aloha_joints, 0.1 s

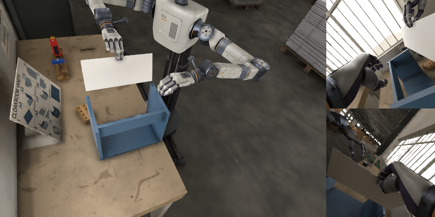R joints 100 39 -90 102 101 -22 -4, 580 36 1294, 27 52 -81, 33 74 58, 0, tips 15 45 122, 23 56 125, 6 55 125, -10 43 56, -22 42 51. L joints 46 85 -38 121 77 -27 14, 552 295 1246, 51 -27 -82, -72 38 -57, 40, tips 15 -20 124, 21 -74 126, 4 -75 125, -12 -75 122, -27 -77 109. Torso joints 817. Base. Camera 1123 600 1888, -58 -29 -76, -61 78 16
[0.805, 1.480, -0.672, 2.107, 1.350, -0.478, 0.244, 0.41, 0.015, -0.020, 0.124, 0.021, -0.074, 0.126, 0.004, -0.075, 0.125, -0.012, -0.075, 0.122, -0.027, -0.077, 0.109, 1.740, 0.681, -1.572, 1.776, 1.757, -0.378, -0.070, 0.00, 0.015, 0.045, 0.122, 0.023, 0.056, 0.125, 0.006, 0.055, 0.125, -0.010, 0.043, 0.056, -0.022, 0.042, 0.051, 0.817, 0.000, 0.000, 0.000]

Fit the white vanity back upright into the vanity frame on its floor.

[0.805, 1.482, -0.672, 2.109, 1.348, -0.477, 0.246, 0.42, 0.015, -0.019, 0.124, 0.021, -0.074, 0.126, 0.004, -0.075, 0.125, -0.012, -0.075, 0.122, -0.027, -0.078, 0.109, 1.727, 0.662, -1.595, 1.767, 1.715, -0.344, -0.030, 0.00, 0.022, 0.083, 0.097, 0.017, 0.027, 0.108, 0.004, 0.025, 0.100, -0.010, 0.043, 0.056, -0.022, 0.042, 0.051, 0.817, 0.000, 0.000, 0.000]
